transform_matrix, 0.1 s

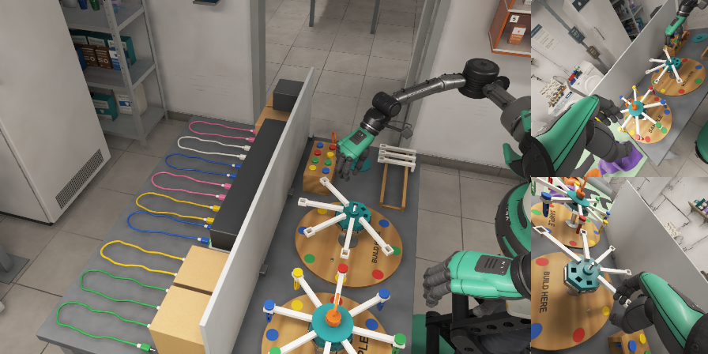R 488 -159 171, 3 2 -100, 63 77 3, 21, tips 15 29 125, 23 65 125, 6 65 126, -10 41 65, -22 40 58. L 267 356 417, 0 0 -100, -94 35 0, 46, tips 15 -16 125, 21 -77 126, 4 -77 125, -12 -78 122, -28 -80 109. Base. Camera 451 790 1023, 22 -70 -68, -96 -29 -1
right matrix: -0.775 0.632 0.026 0.488 0.632 0.774 0.023 -0.159 -0.006 0.034 -0.999 0.171; gripper: 0.021; thumb: 0.015 0.029 0.125; index: 0.023 0.065 0.125; middle: 0.006 0.065 0.126; ring: -0.010 0.041 0.065; little: -0.022 0.040 0.058
left matrix: -0.351 -0.936 0.001 0.267 -0.936 0.351 -0.002 0.356 0.002 -0.001 -1.000 0.417; gripper: 0.046; thumb: 0.015 -0.016 0.125; index: 0.021 -0.077 0.126; middle: 0.004 -0.077 0.125; ring: -0.012 -0.078 0.122; little: -0.028 -0.080 0.109
base: 0.000 0.000 0.000

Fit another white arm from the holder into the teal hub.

right matrix: -0.846 0.533 0.016 0.458 0.533 0.846 0.013 -0.214 -0.007 0.020 -1.000 0.170; thumb: 0.015 0.028 0.125; little: -0.021 0.040 0.059
left matrix: -0.351 -0.936 0.001 0.267 -0.936 0.351 -0.001 0.355 0.000 -0.001 -1.000 0.417; thumb: 0.015 -0.016 0.124; middle: 0.004 -0.076 0.125
